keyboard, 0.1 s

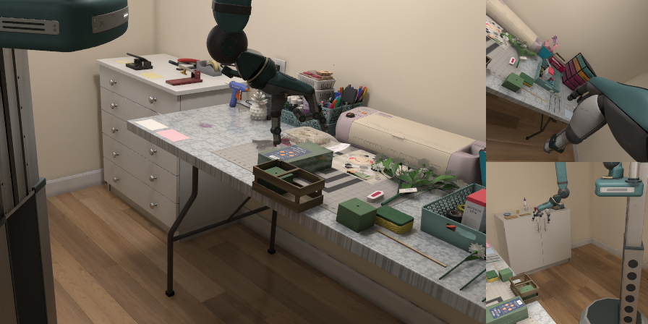R 136 335 1038, 27 96 -6, 93 -24 28, 61, tips 15 -5 124, 16 98 125, 6 44 74. Camera 655, 2 37 93, 100 -5 0

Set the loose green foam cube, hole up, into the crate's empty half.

> d15 r8 w16 k1 q2 j1 x1
